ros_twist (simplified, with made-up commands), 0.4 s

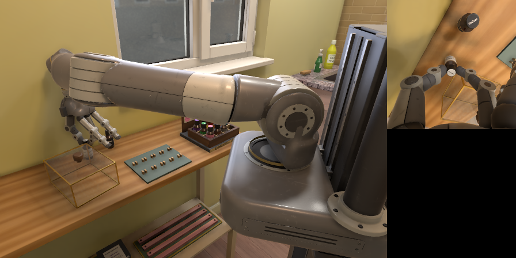R 723 -182 81, -5 0 -100, -100 8 5, 18, tips 0 -22 176, 30 124 157, 0 19 178, -30 125 157. Base. Camera 117 515 543, 23 -86 -45, -97 -25 -1

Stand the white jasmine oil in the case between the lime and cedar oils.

twist: {linear: {x: 0.000, y: 0.000, z: 0.000}, angular: {x: 0.00, y: 0.00, z: 0.00}}
gripper: {position: 0.000}
thumb: {thumb_x: 0.000, thumb_y: 0.051, thumb_z: -0.018}
index: {index_x: 0.000, index_y: -0.029, index_z: 0.022}
middle: {middle_x: 0.000, middle_y: -0.068, middle_z: -0.031}
ring: {ring_x: 0.000, ring_y: -0.028, ring_z: 0.022}
cmd_vel: {linear: {x: 0.000, y: 0.000}, angular: {z: 0.000}}
